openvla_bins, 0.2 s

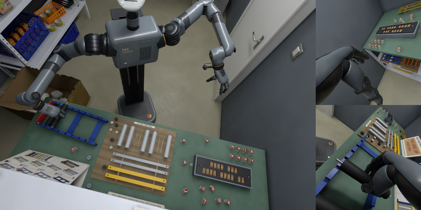R -654 62 1067, -17 39 90, 94 34 3, 26, tips 16 26 123, 25 68 125, 6 68 125, -13 42 57. L 371 -121 1044, -9 43 90, -69 -68 25, 96, tips 17 13 122, 29 -106 123, 6 -107 125, -18 -107 121. Base. Camera 1178, 9 -43 -90

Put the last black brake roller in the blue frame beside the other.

107 131 147 127 126 130 30 128 128 128 128 128 128 128 128 128 128 128 128 128 128 128 128 128 128 255 128 128 128 128 128 128 128 128 128 128 128 128 128 128 128
